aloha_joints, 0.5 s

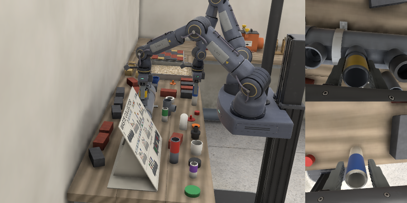R joints 8 25 -18 137 -45 16 19, 280 -301 92, 0 0 -100, 0 -100 0, 43. L joints -30 62 -14 67 -8 60 27, 561 -8 159, 0 0 -100, 0 -100 0, 39. Torso joints 563. Base. Camera 415 1753 859, 5 -92 -38, -100 -7 5
[-0.528, 1.074, -0.238, 1.167, -0.132, 1.053, 0.469, 0.35, 0.138, 0.429, -0.321, 2.390, -0.788, 0.272, 0.333, 0.39, 0.563, 0.000, 0.000, 0.000]

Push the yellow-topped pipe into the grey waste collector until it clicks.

[-0.513, 1.113, -0.237, 1.168, -0.132, 1.012, 0.468, 0.27, 0.142, 0.430, -0.315, 2.384, -0.782, 0.278, 0.328, 0.39, 0.562, 0.000, 0.000, 0.000]
